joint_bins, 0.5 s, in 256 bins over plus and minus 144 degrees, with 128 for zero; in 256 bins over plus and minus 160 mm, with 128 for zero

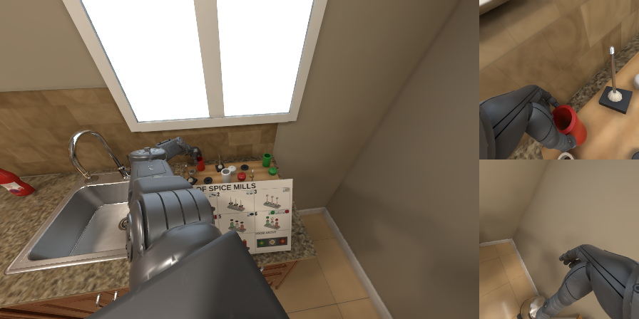R joints -9 133 43 118 112 -68 54, 429 -199 1472, 0 0 -100, 100 0 0, 81, tips 13 -10 103, 18 89 104, 3 90 105, -11 90 102, -24 88 86. L joints -26 69 11 38 117 -31 -20, 262 787 998, 17 -13 -98, -61 -80 0, 36, tips 12 -6 105, 13 -73 106, 5 -36 62, -8 -34 55, -18 -33 49. Torso joints 941. Base. Head 58 42. Camera 96 73 1618, 39 63 -67, 85 -53 0

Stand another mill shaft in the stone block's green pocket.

128 128 128 128 128 128 128 255 128 128 128 128 128 128 128 128 128 128 128 128 128 128 128 107 133 138 140 129 134 143 124 128 130 128 128 127 128 128 128 128 128 128 128 128 128 128 128 128 128 128 128 128
